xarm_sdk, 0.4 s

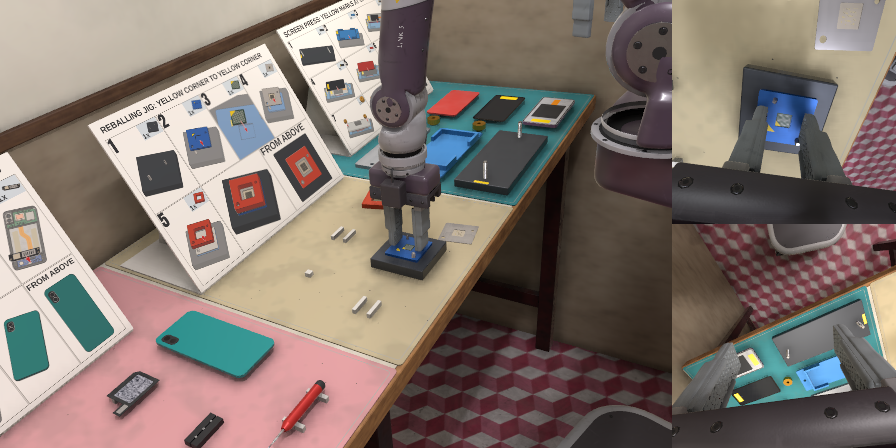R 312 -158 272, 0 0 -100, 0 100 0, 94. L 364 280 42, 0 0 -100, -96 -26 1, 34. Base. Camera -209 881 570, 67 -54 -51, -67 -73 -11
right.set_servo_cartesian([312.0, -157.6, 272.2, -180.0, -0.1, 180.0])
right.set_gripper_position(850)
left.set_servo_cartesian([364.3, 280.1, 41.8, 179.7, -0.2, -74.8])
left.set_gripper_position(303)
base.move(0.0, 0.0, 0.0)

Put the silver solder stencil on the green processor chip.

right.set_servo_cartesian([312.0, -157.5, 272.2, -179.9, -0.1, 180.0])
left.set_servo_cartesian([361.9, 263.3, 66.1, 179.9, 0.1, -84.8])
left.set_gripper_position(415)
base.move(0.1, -0.1, 0.0)
